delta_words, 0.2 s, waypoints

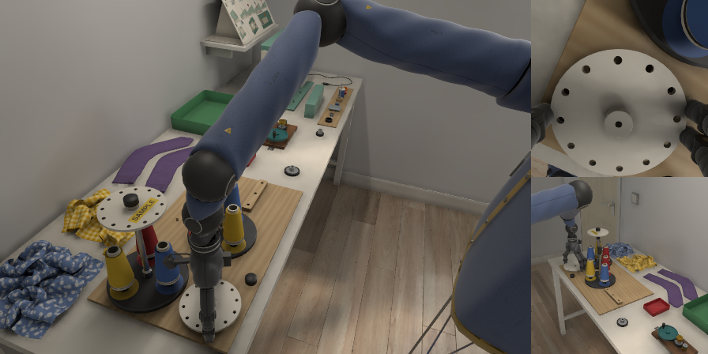R -100 721 514, 0 100 0, -9 0 100, 131, tips 0 -79 178, 15 74 179, -15 74 179. Base. Camera 1503, 2 58 81, 100 -4 0

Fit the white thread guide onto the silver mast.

R up 17 away 1 tipaway 0 close 15t500521503i500483502m500483502 B500500500
